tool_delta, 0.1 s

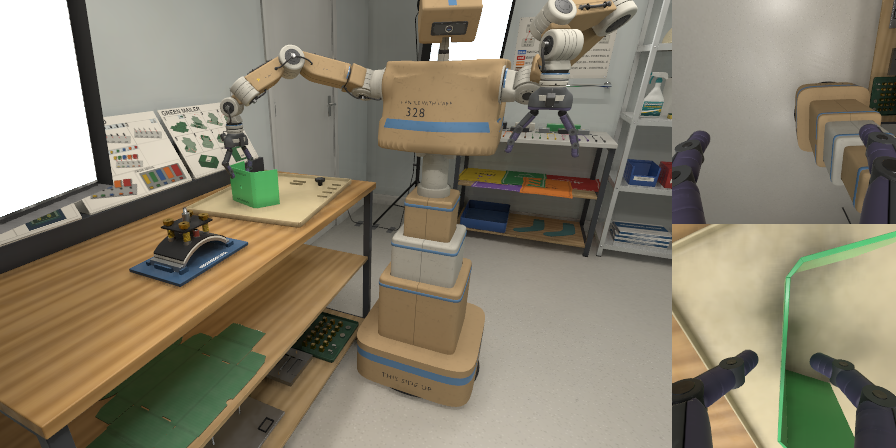R -362 359 1389, 0 100 0, 68 0 73, 45, tips 0 -31 146, 0 31 146. L 506 201 955, 0 100 0, -90 0 43, 126, tips 0 75 146, 0 -74 147. Base. Camera 485, -1 38 93, 100 2 0

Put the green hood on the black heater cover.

R500500500500500500495t500504500i500495500 L500500500
